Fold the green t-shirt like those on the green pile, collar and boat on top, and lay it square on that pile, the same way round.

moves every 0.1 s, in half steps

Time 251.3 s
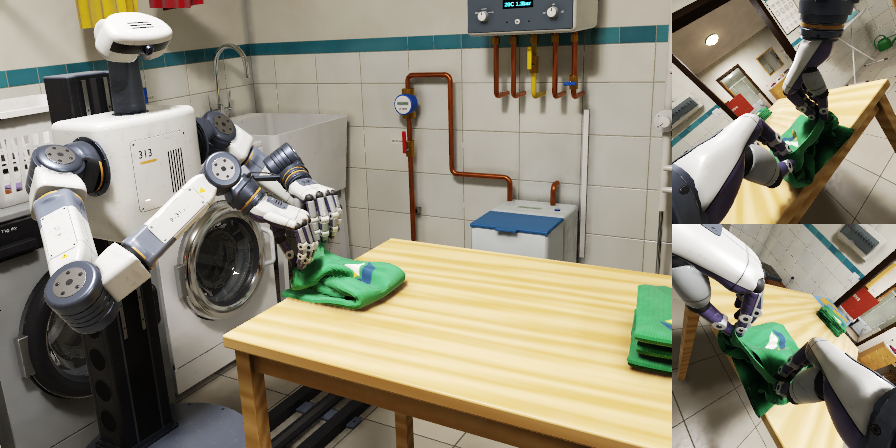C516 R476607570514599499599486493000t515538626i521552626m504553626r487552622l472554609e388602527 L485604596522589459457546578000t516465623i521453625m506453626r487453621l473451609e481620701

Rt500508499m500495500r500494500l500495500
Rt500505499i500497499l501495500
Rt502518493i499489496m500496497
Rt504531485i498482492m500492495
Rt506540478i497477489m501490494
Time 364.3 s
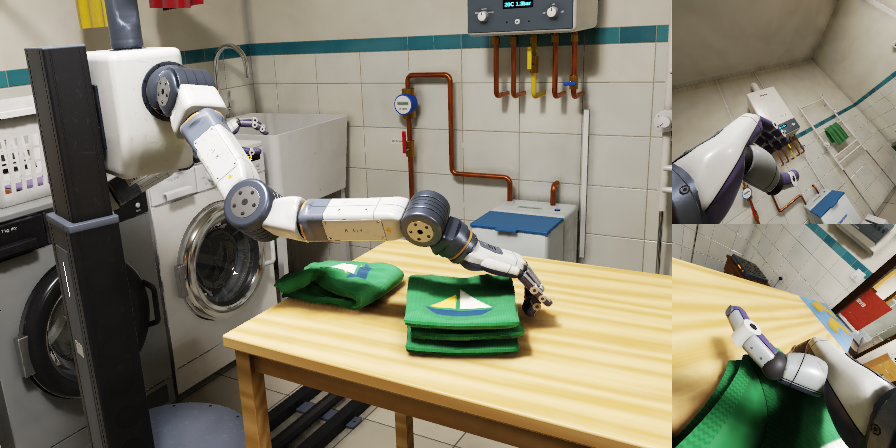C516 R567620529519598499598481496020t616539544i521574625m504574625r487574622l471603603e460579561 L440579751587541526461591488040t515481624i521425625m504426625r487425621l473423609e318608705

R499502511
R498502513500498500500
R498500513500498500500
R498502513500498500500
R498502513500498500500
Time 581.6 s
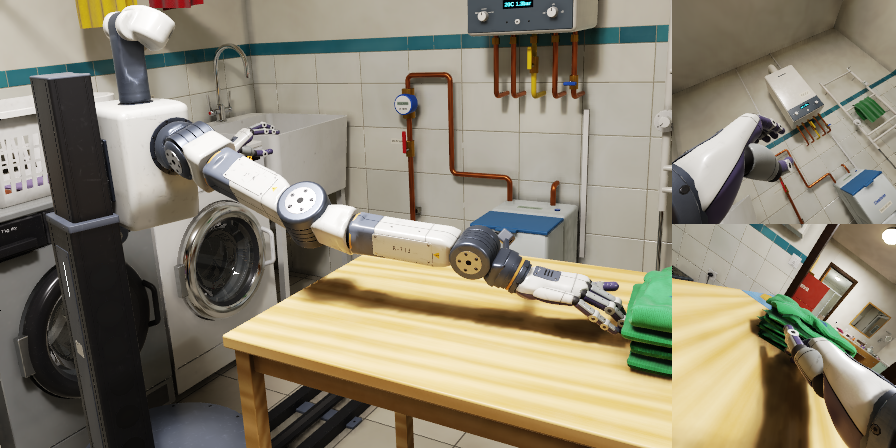C516 R595625513543590491580458457000t555604574i522609623m504600625r487613619l468599605e482583564 L444589776578541547465591479045t515460624i521400626m504400625r487400622l472400605e326632743

Rr499499499
R500500500r500496501
Rr501495503
Rr501498502
R499500499r501500501
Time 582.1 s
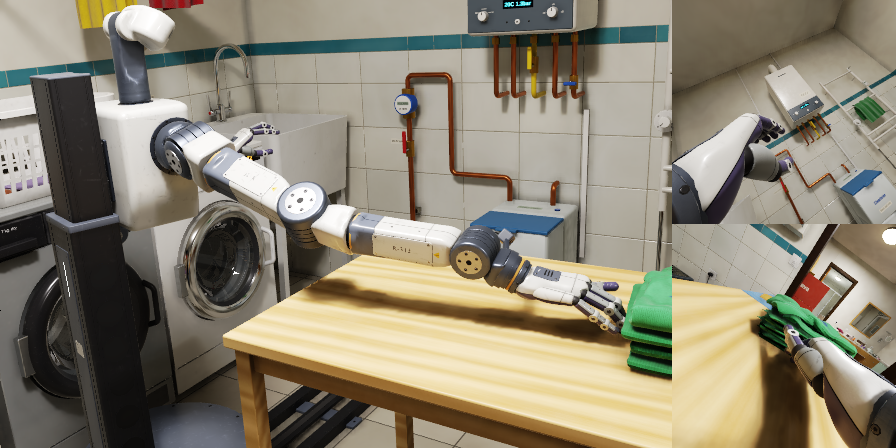C516 R595625513542590491580458457000t555604574i522609623m504600625r487609621l468599605e482583564 L444589776578541547465591479045t515460624i521400626m504400625r487400622l472400605e326632743

R492498500
R483496508
R477494516
R472492520
R470480517
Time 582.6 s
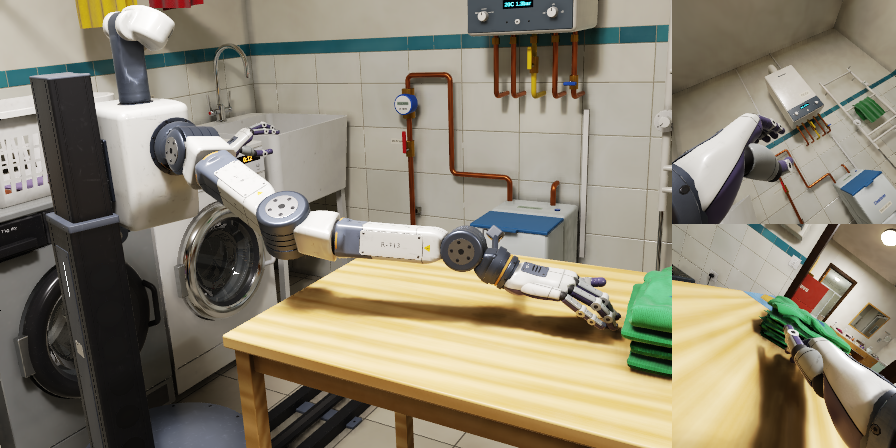C516 R590624516543590491580458457000t555604574i522609623m504600625r487609621l468599605e473585556 L444589776578541547465591479045t515460624i521400626m504400625r487400622l472400605e326632743

R467466514
R471450510
R477444507
R486440505
R490442504
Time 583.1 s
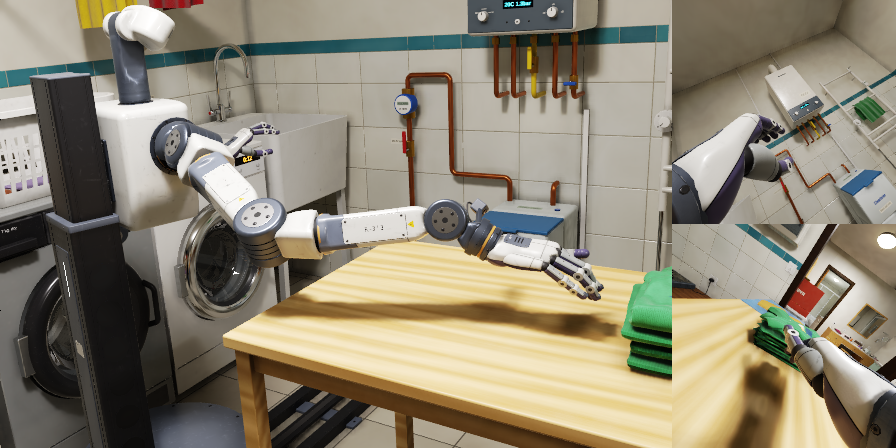C516 R584611518543590491580458457000t555604574i522609623m504600625r487609621l468599605e464586550 L444589776578541547465591479045t515460624i521400626m504400625r487400622l472400605e326632743

R490440504
R490440504
R488440505500502503500
R487440506498502504500
R484440506498502504500
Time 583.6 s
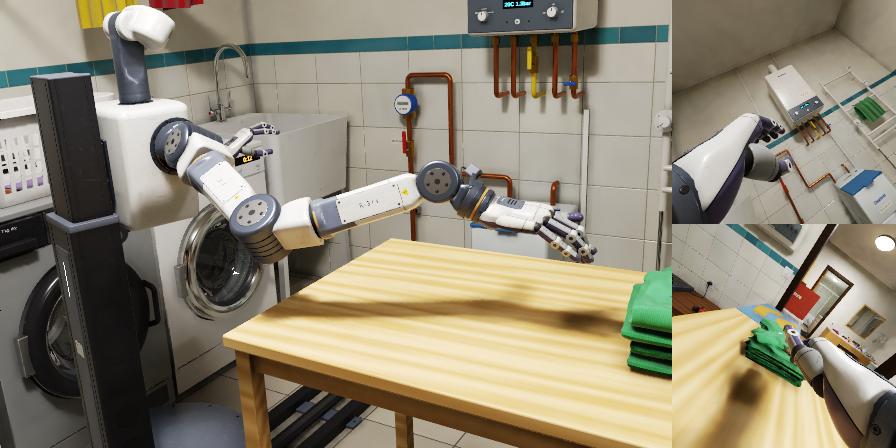C516 R581595519541591490580459457000t555604574i522609623m504600625r487609621l468599605e463584549 L444589776578541547465591479045t515460624i521400626m504400625r487400622l472400605e326632743

R483442505498504504500
R483440505498504504500
R486440505498504504500
R486440505498502504500e504476496
R484440506498502504500
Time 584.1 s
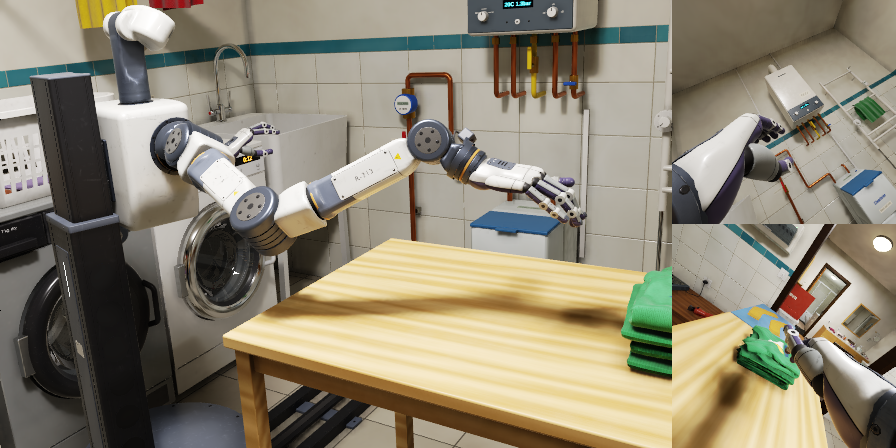C516 R577580521538592488580461455000t555604574i522609623m504600625r487609621l468599605e464581549 L444589776578541547465591479045t515460624i521400626m504400625r487400622l472400605e326632743

R483446505497502506500
R486454502498502504500
R490466501
R493478501499502501500
R496488501499502501500
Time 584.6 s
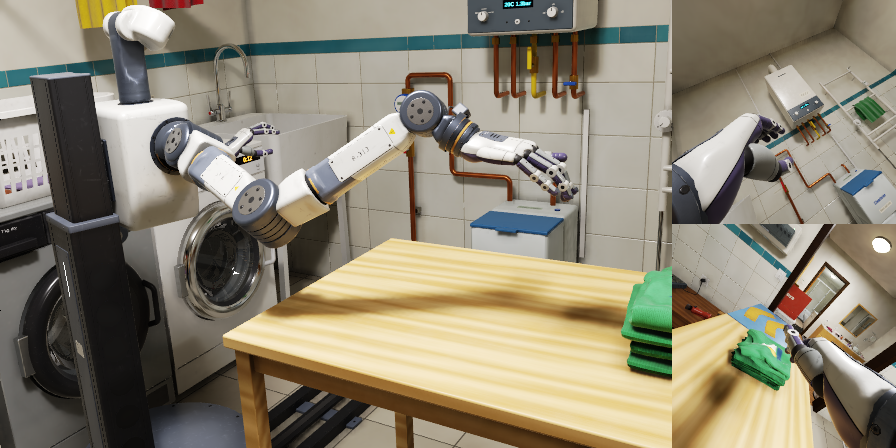C516 R574571521535593486581462454000t555604574i522609623m504600625r487609621l468599605e466577549 L444589776578541547465591479045t515460624i521400626m504400625r487400622l472400605e326632743

R499494501
hold
hold
Rt500500501i500503499m500505500r499505498l499503498 Lt500503501i500504500m500505500r500506501l500502501
R493500501i504528481m500553478r496530482l493522482 Lt500539501i500507500m500507500r500507500l500505502
R486498502t500500499i505532476m500548482r496529482l493523481 Lt500550500i500494499m500494500r500493500l500496498
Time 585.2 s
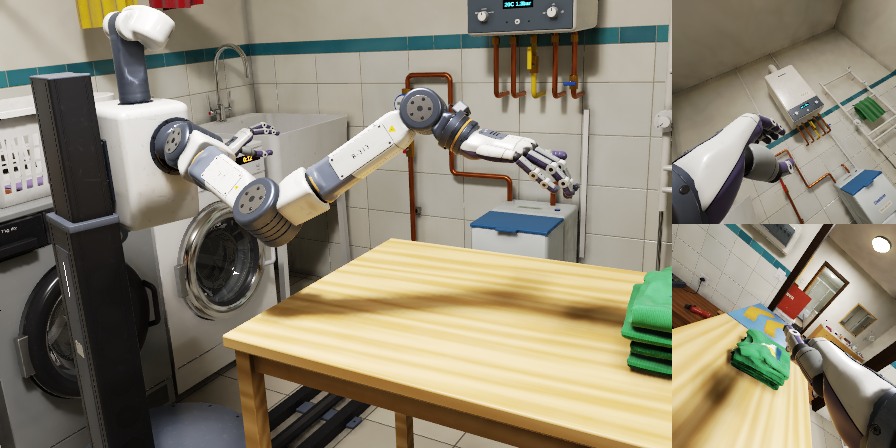C516 R573571521535593486581463454000t555604575i523618619m504618623r486621616l466605602e466577549 L444589776578541547465591479051t515471626i521405626m504404625r487405622l472403606e326632743

R477496505t500500501i504523481l494516486 Lt500542497i500489498m500489500r500491500l500493496
R470494506m501509491r498509491 Lr500492500
R460494507499500501500i500505494m501505494r499506494l499501498 Lr500496499
R456492508499498501500t500500499
R453492508i500504495r500502498
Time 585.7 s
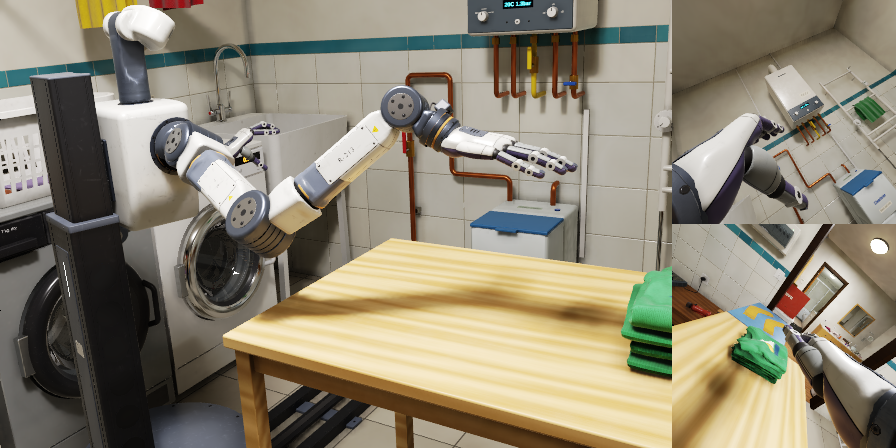C516 R565569523535593485581462455027t555604575i526639603m505653602r482644598l461618591e462582548 L444589776578541547465591479096t515512623i521397625m504394625r487393621l473399604e326632743

R453490508l499505494
R453490508499500501500i501505494l499505494
R454490509e478516493
R454492509
R453492508499498501500
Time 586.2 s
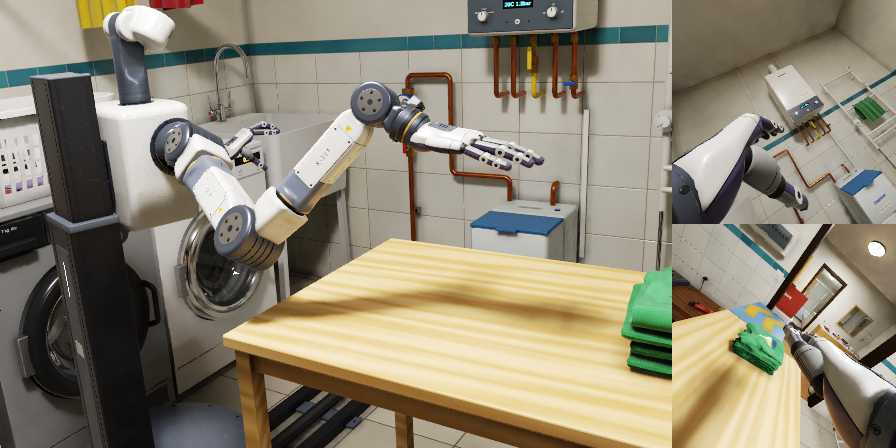C516 R553567525534593484581462455029t556603574i526641600m505653602r482645597l461620588e456588547 L444589776578541547465591479096t515512623i521397625m504394625r487393621l473399604e326633743

R453490508i500499500
R453492508
R454492509500500503500
R456492508i501505494
R461492508499500501500
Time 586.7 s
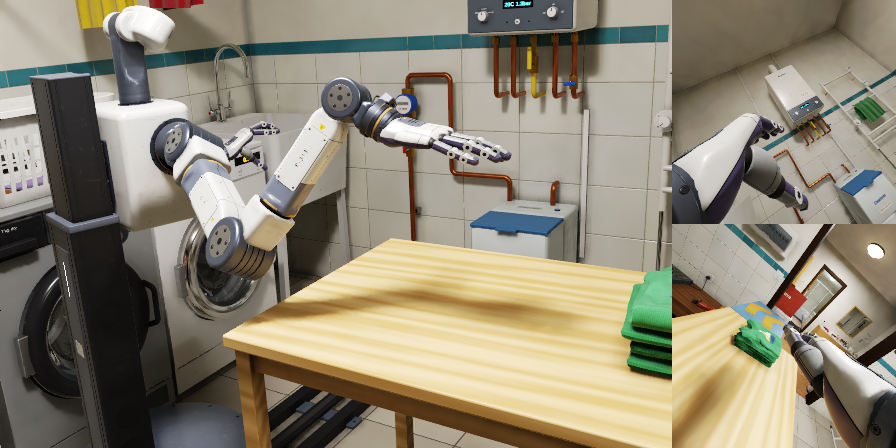C516 R542565527534593483582462456027t556603574i526638603m505653602r482645597l461620588e452592547 L444589776578541547465591479096t515512623i521397625m504394625r487393621l473399604e326633743

R467494506
R476496503499498501500i500503496
R486496502
R493498501
hold
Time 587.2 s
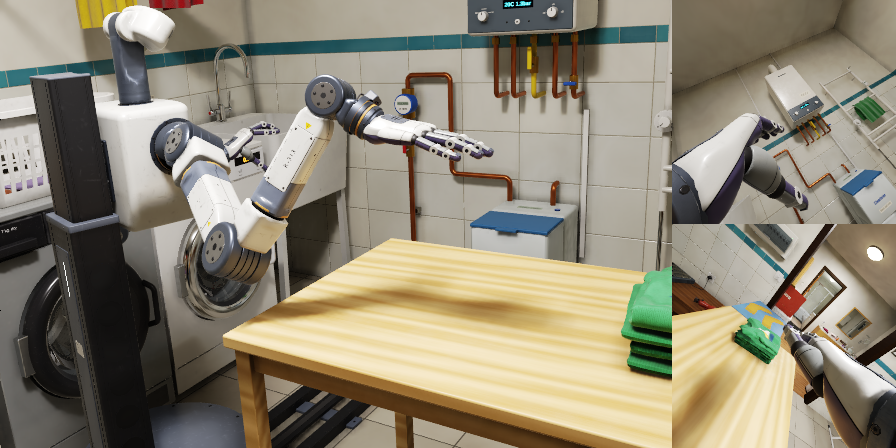C516 R536564528534593483582462457028t556603574i526641601m505653602r482645597l461621588e450594547 L444589776578541547465591479096t515512623i521397625m504394625r487393621l473398604e326633743

hold
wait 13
Li500498499
hold
hold
hold
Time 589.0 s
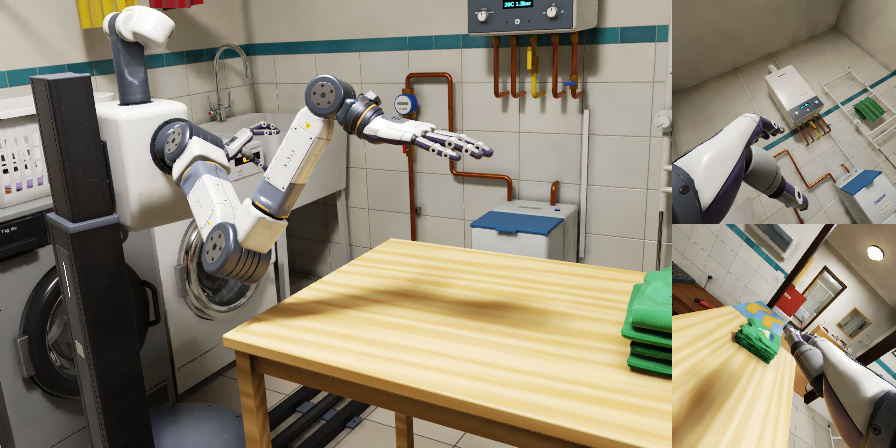C516 R536564528533593483582462457028t556603574i526641601m505653602r482645597l460621588e451594547 L444589776578541547465591479096t515512623i521398626m504394625r487393621l473398603e326633743

hold
hold
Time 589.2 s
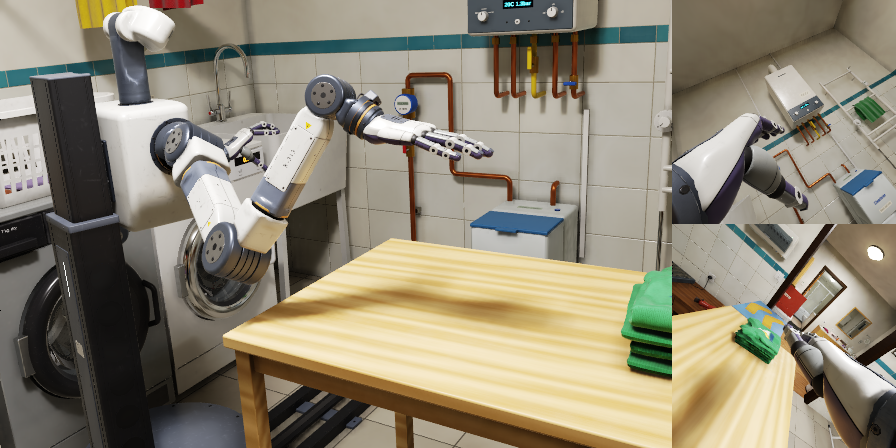C516 R536564528533593483582462457028t556603574i526641601m505653602r482645597l460621588e451594547 L444589776578541547465591479096t515512623i521399626m504394625r487393621l473398603e326633743

hold
hold
Rl500499500
hold
hold
Rl499504495
done
